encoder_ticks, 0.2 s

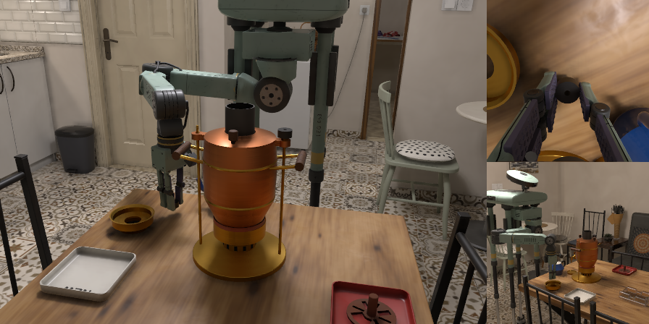R joints 87 95 -88 121 -85 90 -30, 598 -186 44, 0 0 -100, -90 43 0, 26. Torso joints 599. Base. Camera 1523 215 522, -91 -22 -35, -23 97 1
3039,3124,1052,3423,1081,3070,1702,26,599,0,0,2048

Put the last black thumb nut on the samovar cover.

3038,3138,1074,3418,1104,3083,1700,18,599,0,0,2048
